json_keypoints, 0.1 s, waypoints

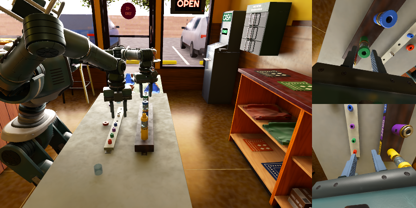R 395 -134 134, 0 0 -100, 98 22 0, 40. L 504 89 140, 0 0 -100, -94 -34 0, 38. Base. Camera 530 -881 506, 3 92 -40, 100 -2 2
{"right": {"points": [395.5, -134.0, 253.8, 366.3, -140.2, 133.8, 424.4, -127.4, 133.8]}, "left": {"points": [504.6, 88.8, 260.4, 477.4, 79.1, 140.4, 531.6, 98.7, 140.4]}, "base": [0.0, 0.0, 0.000]}

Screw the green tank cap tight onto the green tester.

{"right": {"points": [395.6, -133.9, 253.7, 366.3, -140.2, 133.7, 424.4, -127.3, 133.6]}, "left": {"points": [504.6, 88.8, 260.1, 481.2, 72.0, 140.1, 527.9, 105.7, 140.1]}, "base": [-0.2, -0.1, 0.000]}
